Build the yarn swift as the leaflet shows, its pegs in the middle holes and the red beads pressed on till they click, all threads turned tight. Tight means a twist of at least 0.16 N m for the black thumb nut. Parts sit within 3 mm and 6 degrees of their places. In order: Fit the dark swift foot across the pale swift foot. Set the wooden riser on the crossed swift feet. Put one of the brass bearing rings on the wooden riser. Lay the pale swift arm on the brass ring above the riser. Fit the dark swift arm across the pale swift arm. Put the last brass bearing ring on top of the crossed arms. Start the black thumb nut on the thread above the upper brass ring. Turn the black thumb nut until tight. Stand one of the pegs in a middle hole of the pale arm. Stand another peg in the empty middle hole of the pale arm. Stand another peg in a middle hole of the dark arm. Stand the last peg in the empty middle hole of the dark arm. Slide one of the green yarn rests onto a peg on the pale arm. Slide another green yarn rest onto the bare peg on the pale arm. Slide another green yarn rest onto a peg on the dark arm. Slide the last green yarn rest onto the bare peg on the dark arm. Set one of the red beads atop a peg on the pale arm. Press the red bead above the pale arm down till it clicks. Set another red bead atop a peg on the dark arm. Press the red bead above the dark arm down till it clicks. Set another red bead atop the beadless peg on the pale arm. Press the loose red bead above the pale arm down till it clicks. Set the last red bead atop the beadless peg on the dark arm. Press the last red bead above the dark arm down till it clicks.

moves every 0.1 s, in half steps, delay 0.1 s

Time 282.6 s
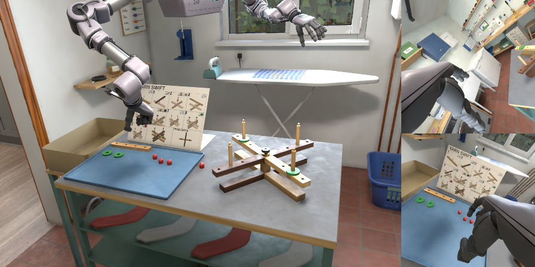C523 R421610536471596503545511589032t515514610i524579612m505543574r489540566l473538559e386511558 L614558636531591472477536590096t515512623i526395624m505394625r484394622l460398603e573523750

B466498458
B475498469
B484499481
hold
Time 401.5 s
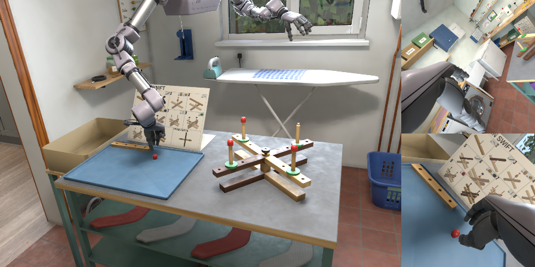C523 R432649575501600500514499599032t515524625i523570625m505571625r489540566l473537559e406544601 L615558685535591477464536586096t515512623i526395624m505394625r484394622l460398603e557523792

hold
R500500500499500502500
hold
hold
hold
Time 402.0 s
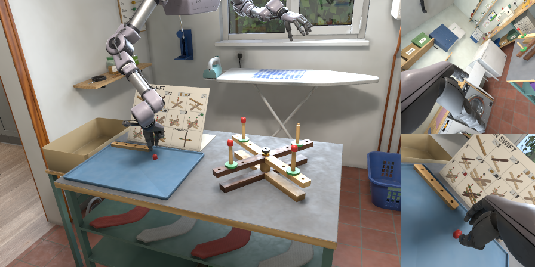C523 R431649575500600500513500599032t515524625i523570625m505571625r489540566l473537559e406545601 L615558685535591477464536586096t515512623i526395624m505394625r484394622l460398603e557523792

R501518498
R501536496
R503546499
R501546498
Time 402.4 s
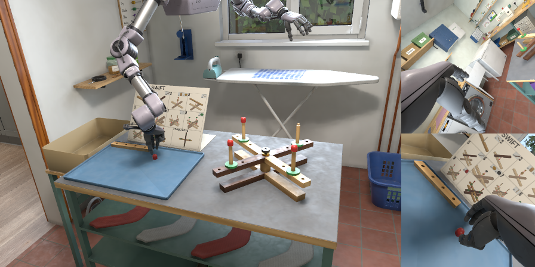C523 R432654575500600500513500599032t515524625i523570625m505571625r489540566l473537559e410548602 L615558685535591477464536586096t515512623i526395624m505394625r484394622l460398603e557523792

R500538500
R502528501
hold
R500504500
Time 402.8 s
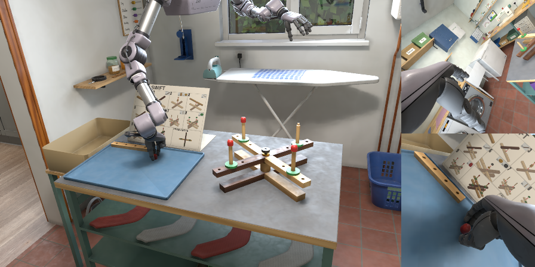C523 R432661575500600500514500599032t515524625i523570625m505571625r489540566l473537559e419554602 L615558685535591477464536586096t515512623i526395624m505394625r484394622l460398603e557523792

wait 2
Rt500503500i500499500m500499500
Rt500506500i500495500m500495500
Rt500506500i499492500m500492500
Rt500505500i500495500m500495500
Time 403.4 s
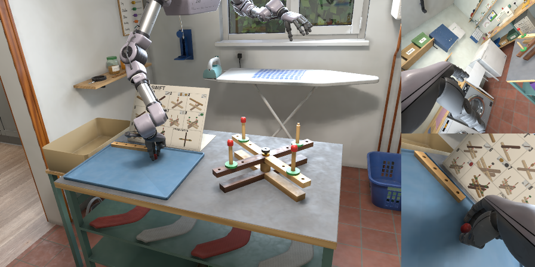C523 R432661575500600500513500599025t515528625i522567625m505568625r489540566l473537559e419554602 L615558685535591477464536586096t515512623i526395624m505394625r484394622l460398603e557523792

Rt500505500i500495500m500495500
Rt500502499i500498500m500499500
Rt500507498i500496499m500497499r500501499l500501499
Rt501513496i500494498m500495498r500500497l500500497
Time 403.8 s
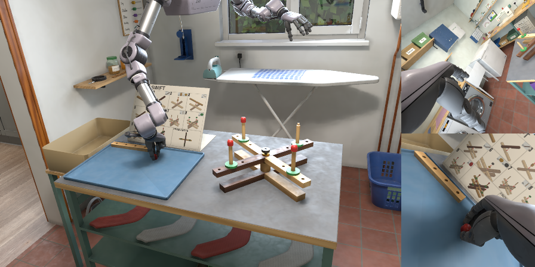C523 R432661575500600500513500599017t515531625i522563626m505563625r489540566l473537559e419554602 L615558685535591477464536586096t515512623i526395624m505394625r484394622l460398603e557523792

R500498500t501514496i499493498m500494498r500500497
R500480500i499493498m500493497r500500497l500500498
R503458499r500500497l500500498
R520446490500508500500t501513496r500500497l500500498
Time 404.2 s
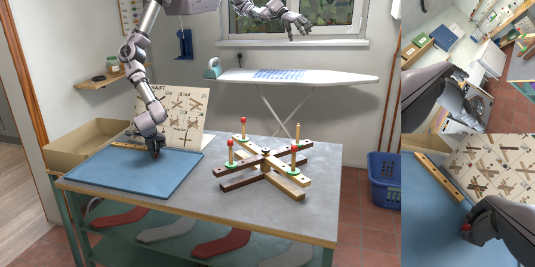C523 R432660575500600500513500599014t515533624i522562625m505562625r489540562l473537556e418553602 L616558685535591477464536586096t515512623i526395624m505394625r484394622l460398603e557523792

R549446481500516500500r500500497l500500498
R578454470500524500500
R590464466501528498500r500501498l500501498
R600468462501530498500
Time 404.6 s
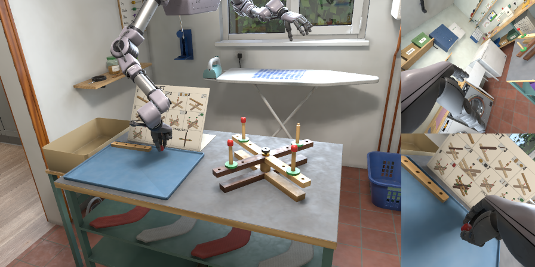C523 R443648570500600500526500597014t515533624i522562625m505562625r489540558l473538554e411548600 L615558685535591477464536586096t515512623i526395624m505394625r484394622l460398603e557523792

R600470461500530500500
R600470461500530500500i499493498r500501499l500501499
R600470461501532498500
R600470461501532498500
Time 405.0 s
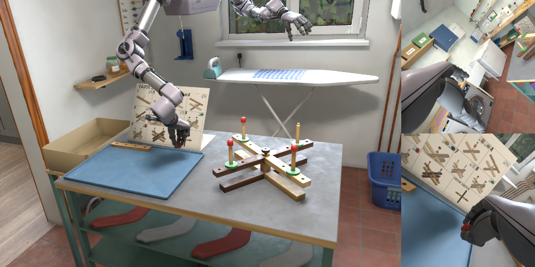C523 R464642562500600500546500589014t515533624i522562625m505562625r488542557l473539552e418550595 L615558685535591477464536586096t515512623i526395624m505394625r484394622l460398603e557523792

R603470459498532499500r500501499l500501499
R600470461498530499500
R597470464500530500500
R598470466501530498500
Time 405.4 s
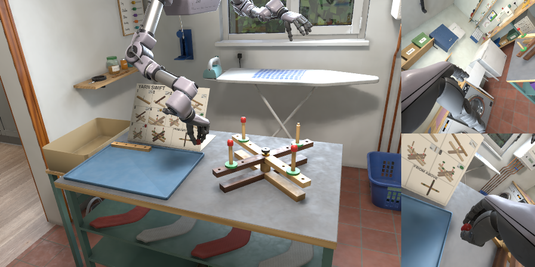C523 R485635554500600500565500576014t515533624i522562625m505562625r488543556l472540551e427553592 L615558685535591477464536586096t515512623i526395624m505394625r484394622l460398603e557523792

R602470469501532498500
R604468475498532499500
R606468480498532499500
R608468488500532500500
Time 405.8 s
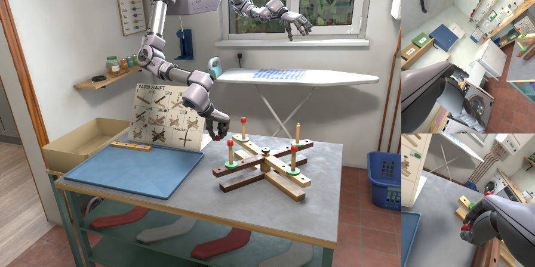C523 R506629548500600500580500560014t515533624i522562625m505562625r488543556l472540551e439557591 L615558685535591477464536586096t515512623i526395624m505394625r484394622l460398603e557523792

R606470492500530500500
R607470497498530499500
R606470500498530499500
R607470503500532500500
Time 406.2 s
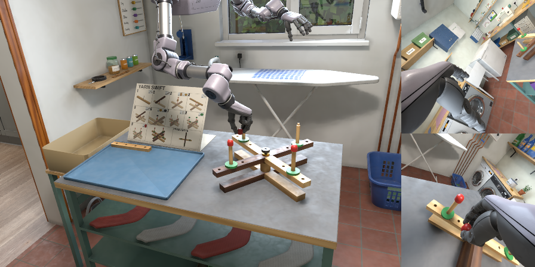C523 R528623546500600500591500541014t515533624i522562625m505562625r488543556l472540551e454561594 L615558685535591477464536586096t515512623i526395624m505394625r484394622l460398603e557523792

R608470501501532498500
R608470501498530499500
R608470501498530499500
R607470503498530499500
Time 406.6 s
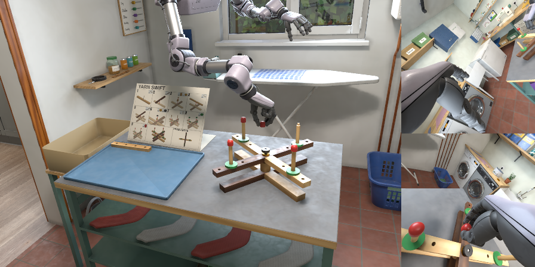C523 R551616547500600500598500519014t515533624i522562625m505562625r488543556l472540551e471562598 L615558685535591477464536586096t515512623i526395624m505394625r484394622l460398603e557523792

R605470502498530499500
R605468502500530500500
R599470502500528500500
R578478500498524499500
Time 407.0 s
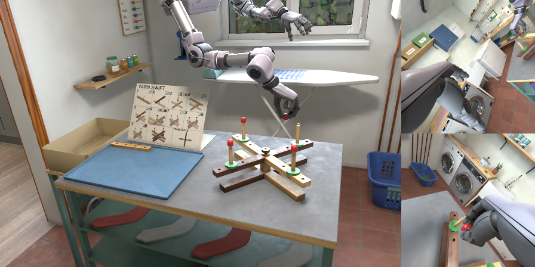C523 R573610547500600500600500497014t515533624i522562625m505562625r488543556l472540551e491558603 L615558685535591477464536586096t515512623i526395624m505394625r484394622l460398603e557523792

R557484501498518499500
R529492502
hold
hold
